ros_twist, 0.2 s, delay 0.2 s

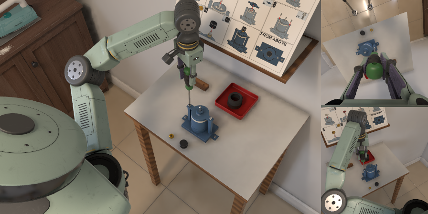R 662 48 273, 0 1 -100, 31 95 1, 31. Base. Camera 140 -396 1064, 38 45 -81, 66 -74 -10

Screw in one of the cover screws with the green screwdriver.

twist: {linear: {x: 0.001, y: -0.002, z: 0.002}, angular: {x: 0.00, y: 0.01, z: 1.82}}
gripper: {position: 0.000}
cmd_vel: {linear: {x: 0.000, y: 0.000}, angular: {z: 0.00}}
